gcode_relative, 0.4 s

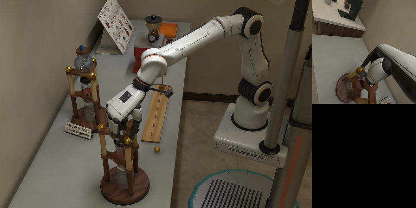R 416 551 329, 1 0 -100, 54 84 1, 9, tips 19 45 176, 24 87 178, 9 63 99, -14 59 88, -31 58 79. Base. Camera -103 1466 1244, 32 -74 -59, -92 -40 -1

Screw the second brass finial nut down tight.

G91 G1 X0.0 Y0.0 Z0.0 A0.0 B0.0 C0.0 S16.6
M100 (thumb) -4.7 -16.3 3.1
M100 (index) 0.7 15.1 2.9
